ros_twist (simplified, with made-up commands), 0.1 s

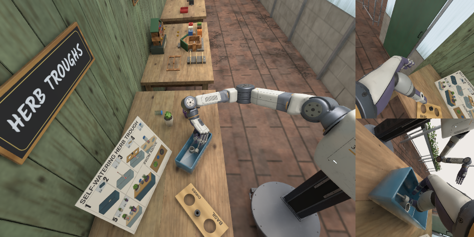R 479 -449 64, 44 32 -84, -58 82 1, 4, tips 15 33 124, 16 61 125, 7 44 74, -10 40 66, -22 39 59. L 559 158 314, 51 -77 -39, -80 -59 11, 96, tips 15 12 123, 21 -106 124, 4 -106 125, -13 -107 122, -28 -104 102. Camera 724 -16 859, -20 -62 -76, -91 40 -8

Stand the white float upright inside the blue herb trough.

right_twist: {linear: {x: 0.000, y: 0.001, z: -0.051}, angular: {x: 0.00, y: 0.00, z: 0.00}}
right_gripper: {position: 0.004}
right_thumb: {thumb_x: 0.000, thumb_y: 0.000, thumb_z: 0.000}
right_index: {index_x: 0.000, index_y: 0.000, index_z: 0.000}
right_middle: {middle_x: 0.000, middle_y: 0.000, middle_z: 0.000}
right_ring: {ring_x: 0.000, ring_y: 0.000, ring_z: 0.000}
right_little: {little_x: 0.000, little_y: 0.000, little_z: 0.000}
left_twist: {linear: {x: 0.000, y: 0.000, z: 0.000}, angular: {x: 0.00, y: 0.00, z: 0.00}}
left_gripper: {position: 0.096}
left_thumb: {thumb_x: 0.000, thumb_y: 0.000, thumb_z: 0.000}
left_index: {index_x: 0.000, index_y: 0.000, index_z: 0.000}
left_middle: {middle_x: 0.000, middle_y: 0.000, middle_z: 0.000}
left_ring: {ring_x: 0.000, ring_y: 0.000, ring_z: 0.000}
left_little: {little_x: 0.000, little_y: 0.000, little_z: 0.000}
